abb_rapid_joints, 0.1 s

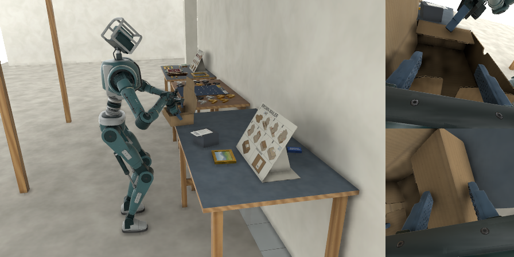R joints 25 45 -46 129 38 -69 68, 410 -102 894, 47 42 -78, 3 -89 -46, 55. L joints 27 49 -51 92 -37 56 -100, 408 99 902, -1 -99 -11, -100 1 0, 81. Torso joints 410. Base. Camera 172 -2210 1567, 14 93 -34, 99 -16 -2
T_ROB_R: MoveAbsJ [25.3,44.9,-46.4,129.5,38.1,-69.4,67.6], vmax, fine, tool0;
T_ROB_R: g_MoveTo 55.1;
T_ROB_L: MoveAbsJ [26.9,49.2,-50.8,92.4,-37.1,56.3,-100.3], vmax, fine, tool0;
T_ROB_L: g_MoveTo 80.8;
Set_torso [410.3];
Set_base [0.0,0.0,0.0];

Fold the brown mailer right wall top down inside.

T_ROB_R: MoveAbsJ [31.9,40.0,-51.5,124.7,36.4,-76.6,62.2], vmax, fine, tool0;
T_ROB_R: g_MoveTo 54.9;
T_ROB_L: MoveAbsJ [26.3,49.0,-51.2,91.8,-37.7,56.7,-101.2], vmax, fine, tool0;
T_ROB_L: g_MoveTo 82.1;
Set_torso [409.5];
Set_base [0.1,0.0,0.0];
